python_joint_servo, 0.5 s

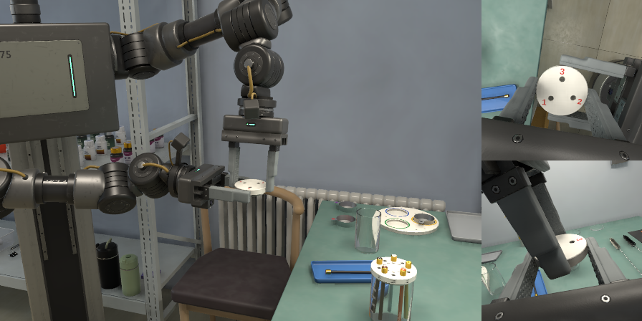R joints 52 -17 -84 65 26 -29 -137, 598 310 1065, 74 67 -3, 68 -74 3, 59. L joints 114 40 -119 91 -64 18 95, 598 314 1079, 13 -16 -98, -74 -67 1, 59. Torso joints 799. Camera 1279 -42 1349, -86 42 -28, 45 89 -2
right.servo_j([0.912, -0.293, -1.473, 1.143, 0.448, -0.514, -2.398])
right.gripper.move(0.059)
left.servo_j([1.995, 0.694, -2.085, 1.586, -1.115, 0.318, 1.654])
left.gripper.move(0.059)
torso.move(0.799)

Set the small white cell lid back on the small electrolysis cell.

right.servo_j([0.913, -0.291, -1.472, 1.148, 0.447, -0.517, -2.399])
right.gripper.move(0.085)
left.gripper.move(0.049)
